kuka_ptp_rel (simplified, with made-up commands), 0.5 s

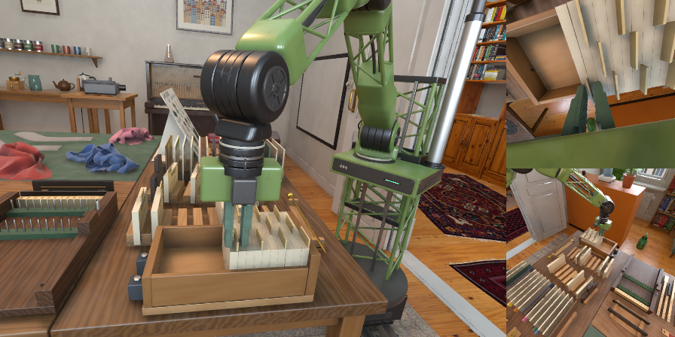R joints -13 50 76 0 54 -46, 997 208 93, 0 0 -100, -85 52 0, 13. Torso joints 577. Base. Camera 1241 492 346, -65 -69 -31, -74 67 7

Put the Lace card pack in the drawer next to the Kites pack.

PTP_REL {A1 0.14, A2 -0.75, A3 -0.05, A4 0.01, A5 0.79, A6 -0.15}
GRIP(16.0)
